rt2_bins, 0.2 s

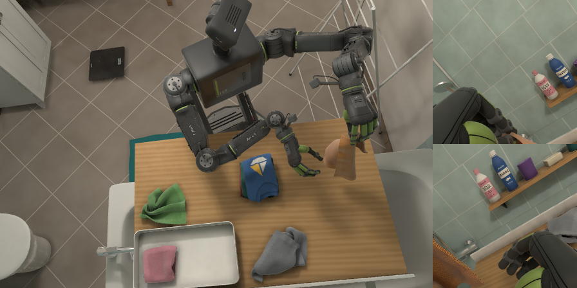R 552 124 1060, 66 67 -34, 71 -70 0, 36, tips 15 22 124, 21 72 125, 4 72 125, -13 73 122, -28 74 109. L 577 192 1275, 55 -14 -83, -80 21 -56, 0, tips 17 -42 124, 22 -52 126, 3 -45 125, -13 -47 122, -27 -49 109. Base. Camera 805 -252 2248, -38 6 -92, 41 90 -11

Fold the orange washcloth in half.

0 128 128 128 128 128 128 160 128 128 128 128 128 128 128 128 128 128 128 128 128 128 128 128 128 128 128 128 128 255 128 128 128 128 128 128 128 128 128 128 128 128 128 128 128 128 128 128
